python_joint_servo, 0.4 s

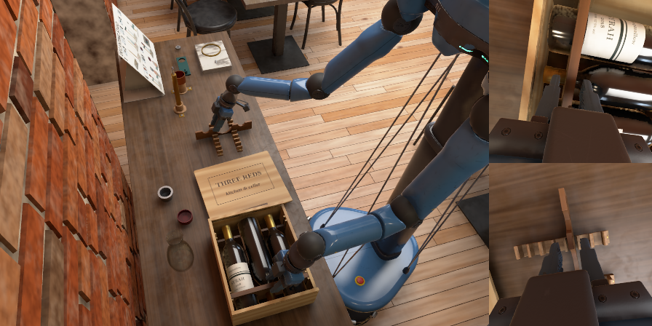R joints 29 26 61 12 -66 -32, 617 -458 69, 41 0 -91, 0 -100 0, 28. L joints 7 12 89 3 -77 -6, 601 266 111, 41 0 -91, 1 -100 0, 31. Torso joints 791. Base. Camera 801 655 1264, -16 -59 -79, -96 27 0
right.servo_j([0.499, 0.458, 1.063, 0.218, -1.160, -0.551])
right.gripper.move(0.028)
left.servo_j([0.116, 0.214, 1.553, 0.048, -1.347, -0.111])
left.gripper.move(0.031)
torso.move(0.791)
base.move(0.000, 0.000, 0.000)

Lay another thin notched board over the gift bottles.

right.servo_j([0.492, 0.503, 0.926, 0.225, -1.066, -0.566])
left.servo_j([0.118, 0.223, 1.606, 0.049, -1.410, -0.110])
